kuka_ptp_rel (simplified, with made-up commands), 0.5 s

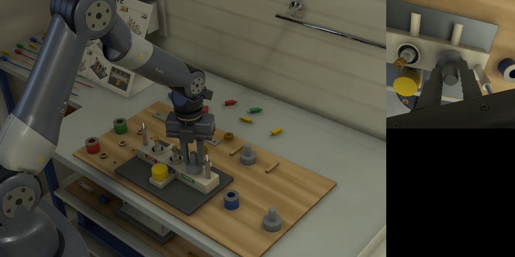R joints -4 45 88 0 46 145, 525 31 857, 1 0 -100, 62 -79 0, 26. Torso joints 500. Base. Camera -160 -925 1768, 48 66 -57, 78 -62 -7

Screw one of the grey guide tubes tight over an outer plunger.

PTP_REL {A1 -0.14, A2 -0.03, A3 0.07, A4 -0.32, A5 0.04, A6 -61.18}
